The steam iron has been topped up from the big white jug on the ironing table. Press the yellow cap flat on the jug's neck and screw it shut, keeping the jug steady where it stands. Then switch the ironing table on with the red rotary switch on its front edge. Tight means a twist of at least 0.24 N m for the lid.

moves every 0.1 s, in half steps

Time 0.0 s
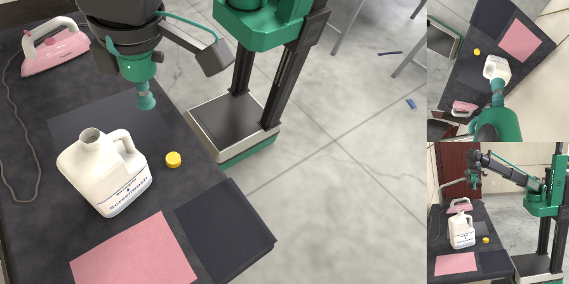C557 R483563308499600500482500402040e489525331

hold
R499510508496502501500
R498528520491504502500
R498548533475504507500
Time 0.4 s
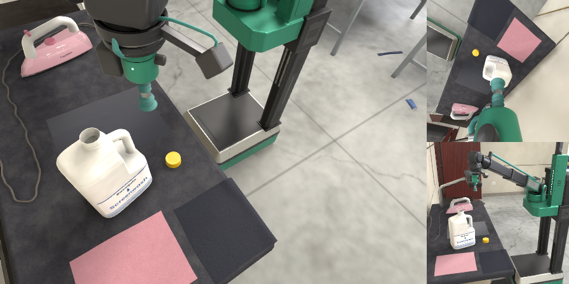C557 R482568311498600495480495402040e489528334

R497564541453506512500
R498578551437508515500
R497586559429510517500
R495596563443510513500
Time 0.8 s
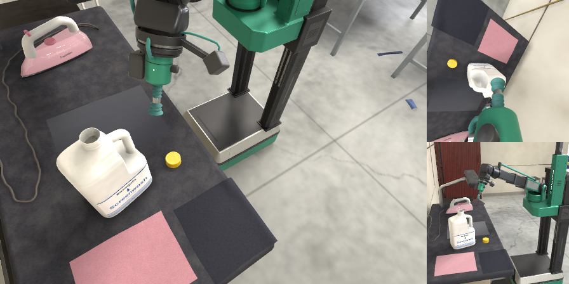C557 R482582320487590458478456413040e495548363

R496602568468510505500
R495606566487510497500
R496610565496512495500
R497612562501512494500
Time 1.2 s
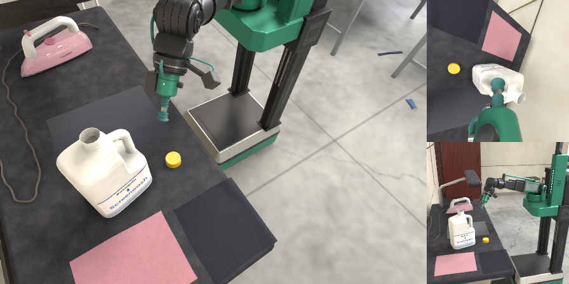C557 R481608336482582446471443423040e497571384

R497616559501510494500
R496616552511510491500
R495620548527512486500
R496616537544510482500
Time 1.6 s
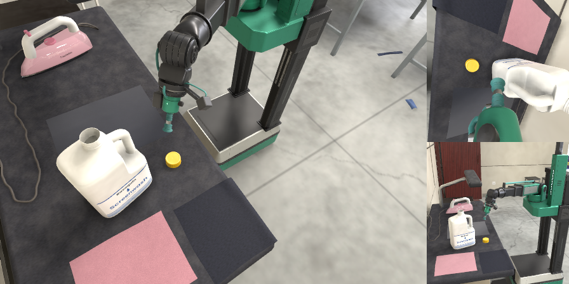C557 R480630346484588455462452421040e496591391

R499616527559510475500
R500606518558508476500
R499594511547508482500
R499574508530506489500
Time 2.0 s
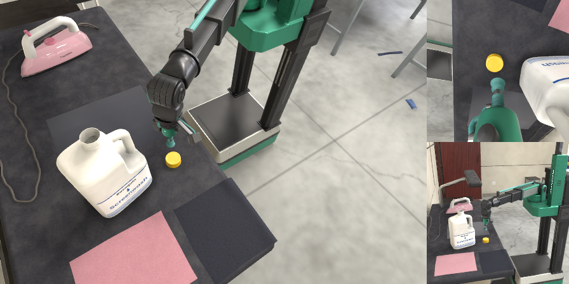C557 R480655351498600495451495413040e490605378

R501556504516504495500
R500532503506502498500
R501514502
R500502500
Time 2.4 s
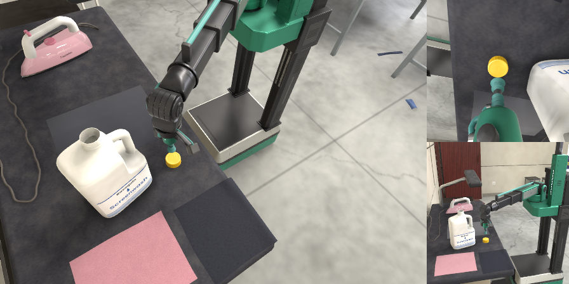C557 R480661351500600500450500413040e489613375

hold
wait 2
R500516500
R502534499502500499460
R500544497
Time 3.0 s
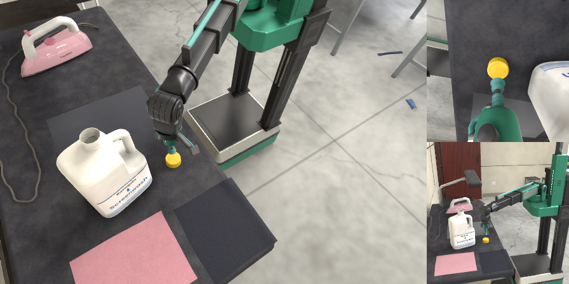C557 R480664351500600500450500413040e489615375

R499544498
R500534500
R500526500
R500518500
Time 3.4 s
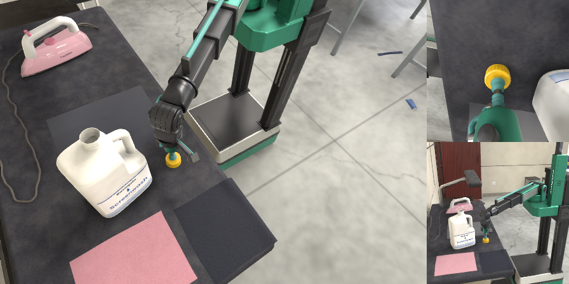C557 R480672351501600500450501413000e488622374

R500510500
hold
hold
hold
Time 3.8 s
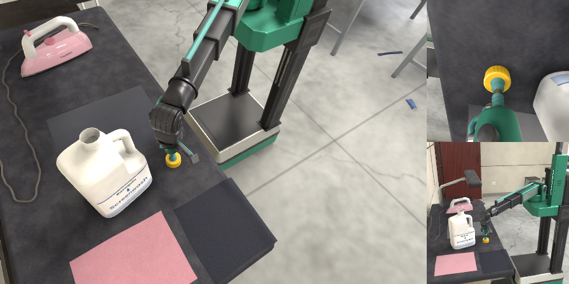C557 R480673351500600500450500413000e488623374

R503486503497492503500
R505464503491482505500
R508438506478472511500
R508422506466464518500
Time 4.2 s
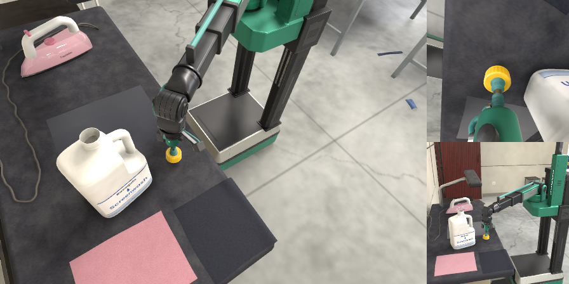C557 R481664352495599488464488407000e491617379

R508412506452460526500
R507408502445458534500
R504398502454456535500
R497390500469456535500
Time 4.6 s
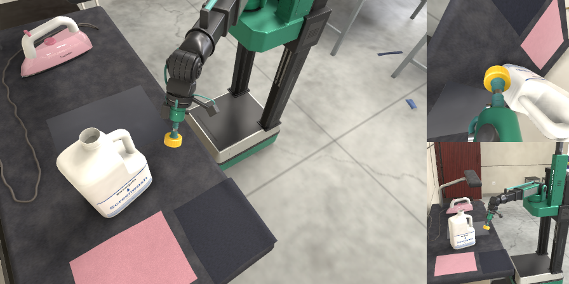C557 R483646352484588456496455411000e499604397

R491388495488458530500
R485388491503458529500
R477390485509460526500
R467394478515460524500
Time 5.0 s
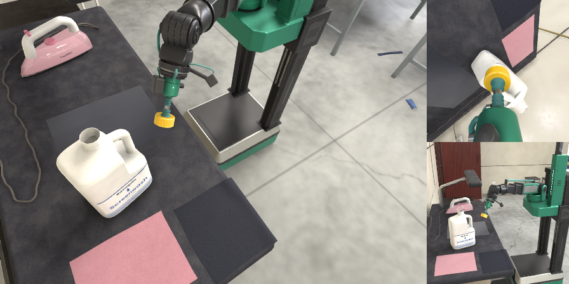C557 R479619350480584449537458417000e497586399

R453404471530460514500
R441414466546462506500
R430436459557464497500
R425450456561464489500
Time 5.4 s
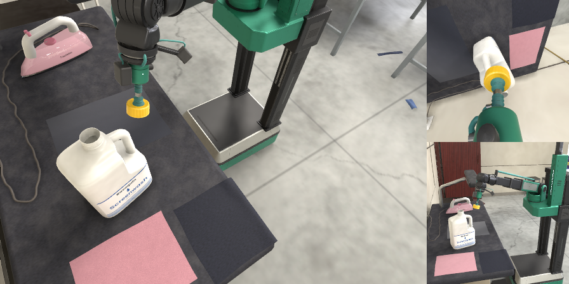C557 R466602342490596476561487422000e483565380

R428470456551466487500
R434484461540470488500
R448496471523478494500
R462500479510484497500
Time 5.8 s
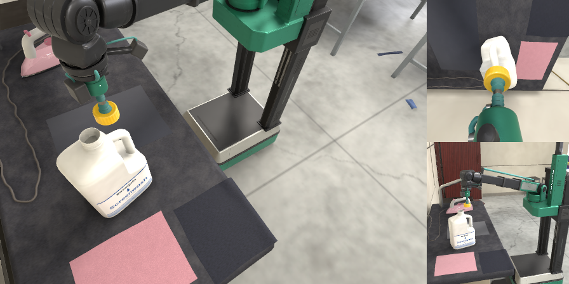C557 R453599335499600499575500434000e464558358

R481502490
R495500497
R500500500500500500500
hold
R499500498
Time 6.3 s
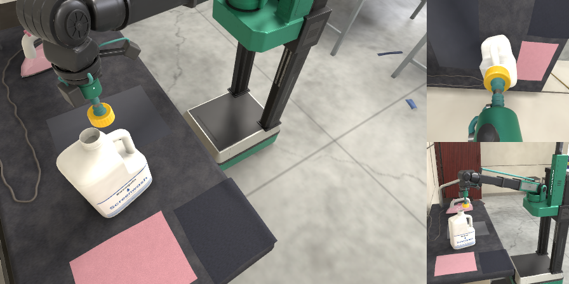C557 R451599334500600500577500436000e462558356

R492504494
R484510487
R479514481
R477514478
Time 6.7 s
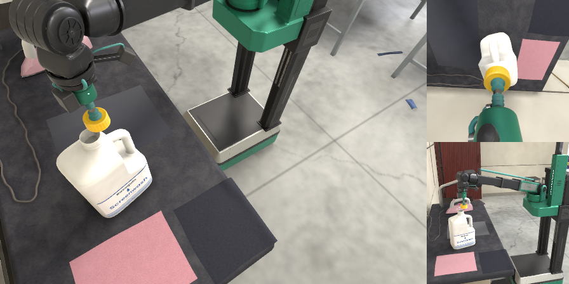C557 R449601332500600500577500436000e459559353

R476514481
R479514484
R488514489
R496514495
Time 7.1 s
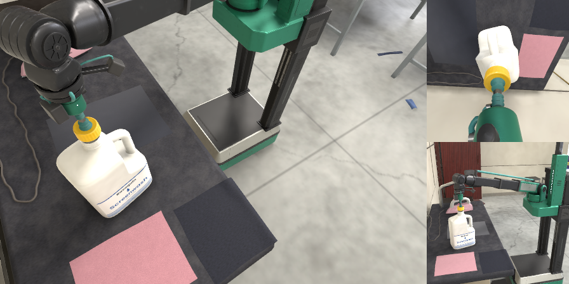C557 R445604328500600500577500436000e455562350

R500516500
R500520500
R500520500
R500520500
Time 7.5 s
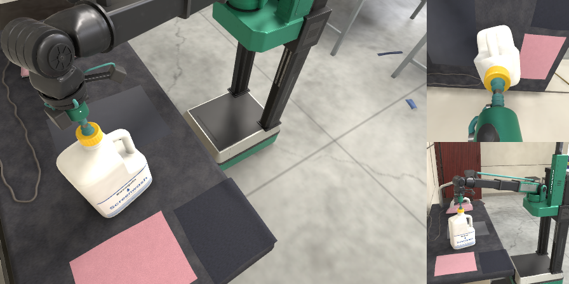C557 R444608328500600500577500436000e455565350

R500516500
R500512500
R500508500
hold
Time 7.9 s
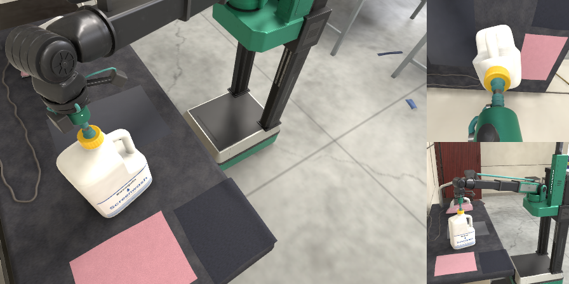C557 R444610328500600500577500436000e455567350

hold
R500508500502512499500
R500512500502536499500
R500516500500556500500
